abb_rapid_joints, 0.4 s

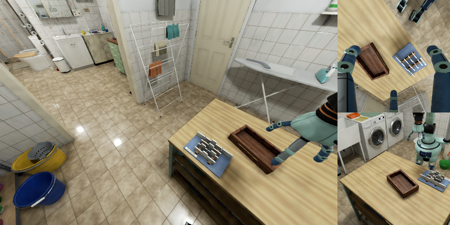R joints 4 -2 98 1 74 -94, 397 -28 348, 0 0 -100, 0 100 0, 142, tips 0 -82 147, 71 41 147, -71 41 147. Torso joints 230. Base. Camera 49 247 702, 64 32 -70, 44 -90 0
MoveAbsJ [4.3,-1.6,98.0,0.6,74.0,-94.4], vmax, fine, tool0;
g_MoveTo 142.1;
Set_thumb [0.0,-81.8,146.7];
Set_index [70.7,40.8,146.7];
Set_middle [-70.7,40.8,146.7];
Set_torso [230.5];
Set_base [0.0,0.0,0.0];

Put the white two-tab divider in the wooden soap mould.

MoveAbsJ [4.4,-1.5,97.9,0.8,74.0,-94.6], vmax, fine, tool0;
Set_base [1.8,4.1,1.3];
